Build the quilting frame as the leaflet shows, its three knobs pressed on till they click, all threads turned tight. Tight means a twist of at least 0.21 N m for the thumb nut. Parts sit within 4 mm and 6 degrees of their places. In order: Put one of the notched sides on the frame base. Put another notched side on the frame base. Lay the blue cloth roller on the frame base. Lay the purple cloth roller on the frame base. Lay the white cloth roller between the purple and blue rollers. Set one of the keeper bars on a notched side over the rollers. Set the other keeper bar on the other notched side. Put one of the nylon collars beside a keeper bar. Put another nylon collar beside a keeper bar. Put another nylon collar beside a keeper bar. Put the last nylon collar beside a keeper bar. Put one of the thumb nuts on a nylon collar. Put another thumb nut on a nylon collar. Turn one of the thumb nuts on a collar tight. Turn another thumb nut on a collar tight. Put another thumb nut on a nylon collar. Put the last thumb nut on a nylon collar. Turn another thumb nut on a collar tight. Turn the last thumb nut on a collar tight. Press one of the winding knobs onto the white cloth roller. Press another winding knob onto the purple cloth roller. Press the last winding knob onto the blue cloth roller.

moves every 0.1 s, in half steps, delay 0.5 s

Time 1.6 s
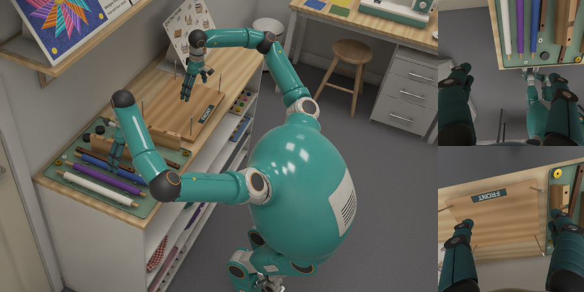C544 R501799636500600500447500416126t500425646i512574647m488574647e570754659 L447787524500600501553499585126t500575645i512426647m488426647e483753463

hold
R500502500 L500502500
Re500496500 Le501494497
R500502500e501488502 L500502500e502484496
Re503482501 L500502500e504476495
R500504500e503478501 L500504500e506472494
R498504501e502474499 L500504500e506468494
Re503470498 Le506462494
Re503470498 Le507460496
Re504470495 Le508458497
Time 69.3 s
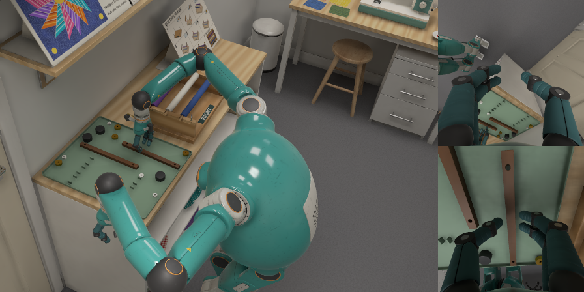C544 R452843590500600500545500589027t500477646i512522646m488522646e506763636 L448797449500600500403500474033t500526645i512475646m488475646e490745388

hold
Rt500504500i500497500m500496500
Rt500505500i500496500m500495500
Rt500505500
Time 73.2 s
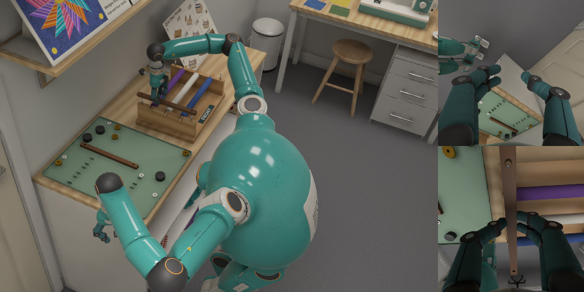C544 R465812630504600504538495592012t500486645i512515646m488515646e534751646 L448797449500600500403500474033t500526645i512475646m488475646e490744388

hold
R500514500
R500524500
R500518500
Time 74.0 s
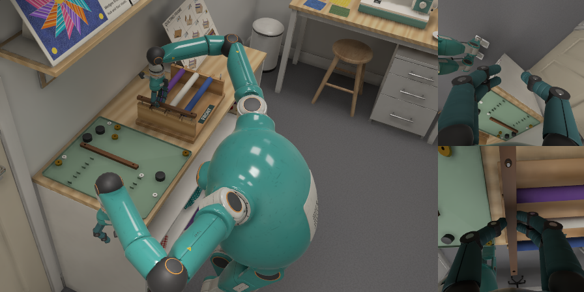C544 R465817630504600504538495592012t500486645i512515646m488515646e534753647 L448796449500600500403500474033t500526645i512475646m488475646e490744388

R500510500
R500518500
R500514500
hold
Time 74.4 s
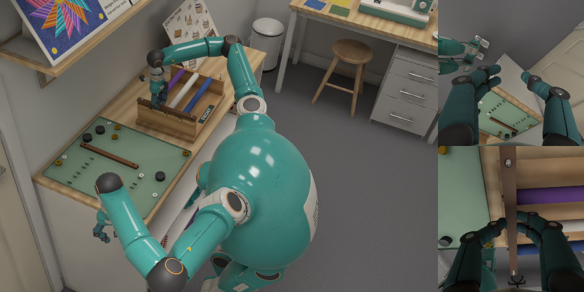C544 R465819630504600504538495592012t500486645i512515646m488515646e534753647 L448796449500600500403500474033t500526645i512475646m488475646e490744388

Rt500522489i500481491
hold
Rt500517492i500485493m500485494
Rt500506498i500495499m500495499
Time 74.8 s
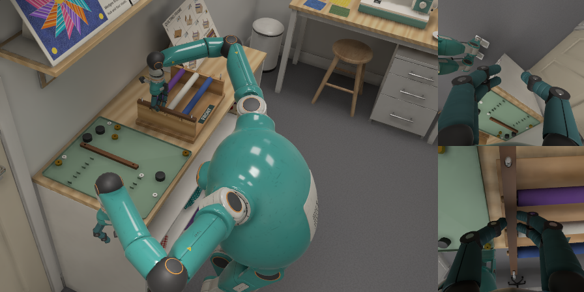C544 R465821630504600504538495592012t500486645i512515646m488515646e534754647 L448797449500600500403500474033t500526645i512475646m488475646e490744388

Rt500499500i500501500m500501500
R500500500t500498500i500502500m500502500
R500498500t500497500i500503500m500503500
Rt500496500i500504500m500504500
R499492498t500494500i500505500m500505500
R499470498i500503500
R493450497m500502500
R470458477498500501500e469484487
R443482454
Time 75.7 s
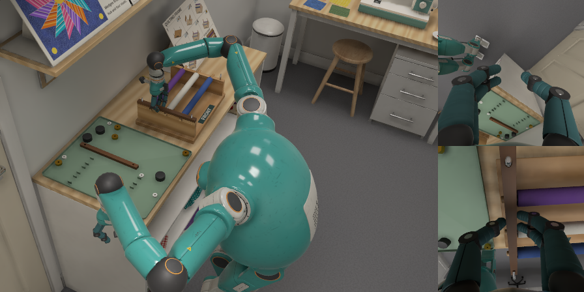C544 R465821630504600504538495592018t500483645i512518646m488518647e534754647 L448797449500600500403500474033t500526645i512475646m488475646e490744388

R426510444498502501500
R421532440
R423542439499502503500i500501500
R423542439499502503500
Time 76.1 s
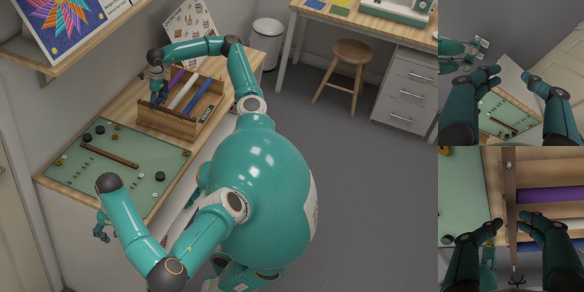C544 R464813629504600503538496592027t500477645i512521646m488522647e531751646 L448796449500600500403500474033t500526645i512475646m488475646e490744388

R422542437499502503500
R422542437499502503500
R423542439499502503500
R421542440499502503500e429524434
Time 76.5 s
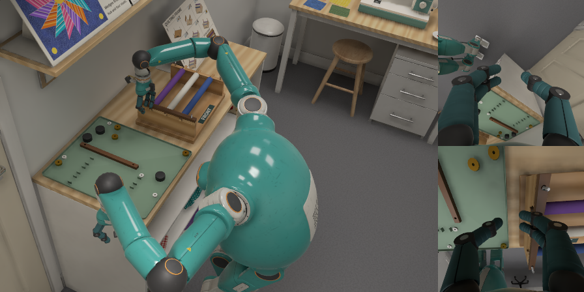C544 R448817616503600502539497592027t500477645i512521646m488522647e514755639 L448797449500600500403500474033t500526645i512475646m488475646e490745388

R421542440499502503500
R424538440499502503500
R439534449499502503500
R457524464
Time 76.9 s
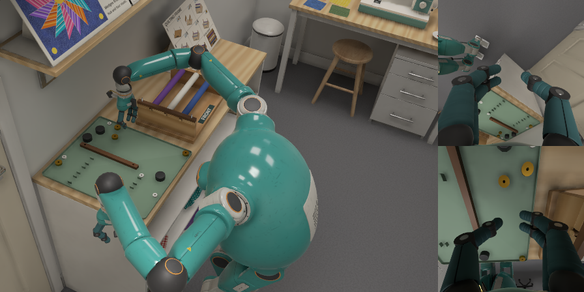C544 R431826603502600501541498591028t500477645i512522646m488522647e496761627 L448796449500600500403500474033t500526645i512475646m488475646e490744388

R477512484499500503500
hold
hold
R500498500
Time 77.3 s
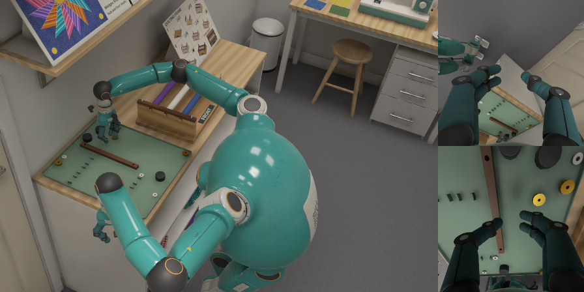C544 R415835590502600500542499591028t500477645i512522646m488522647e483767611 L448797449500600500403500474033t500526645i512475646m488475646e490744388

R500502500
R500514500501500502500
R500528500
R500532500
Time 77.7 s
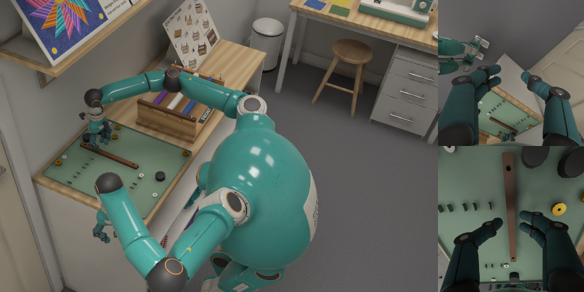C544 R410837586501600500542500591028t500477645i512522646m488522647e481769607 L448796449500600500403500474033t500526645i512475646m488475646e490744388

R501530502
R498528501
R500526500
R502516499
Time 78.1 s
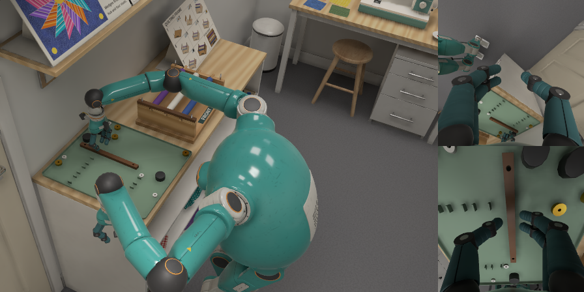C544 R410839586500600500542500591028t500477645i512522646m488522647e481770607 L448797449500600500403500474033t500526645i512475646m488475646e490744388

R500506500
hold
hold
Rt500503500i500496500m500496500
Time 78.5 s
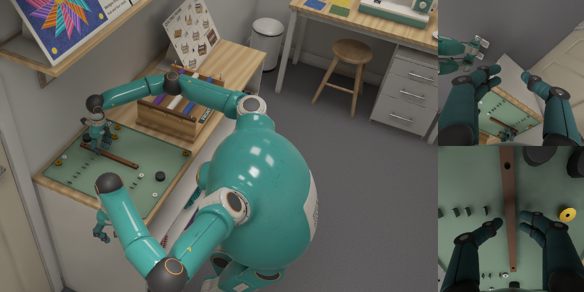C544 R410846586500600500542500591028t500477645i512522646m488522647e480774607 L448796449500600500403500474033t500526645i512475646m488475646e490744388

Rt500504500m500495500
Ri500496500m500495500
Rt500504500i500496500m500495500
Rt500504500i500496500m500495500
Rt500504500i500496500m500495500
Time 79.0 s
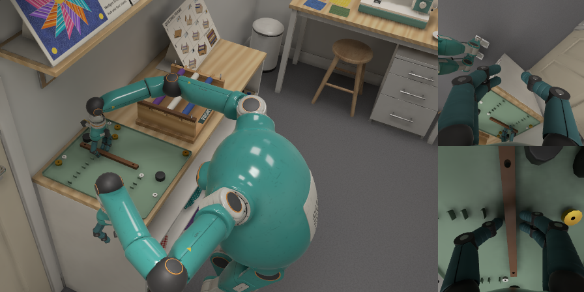C544 R410847586500600500542500591027t500478645i512522646m488521647e480774607 L448796449500600500403500474033t500526645i512475646m488475646e490744388

Rt500499500i500496500m500499500
Ri500495500
Rt500509497i500494498m500492497
Rt500520492i500488495m500485494
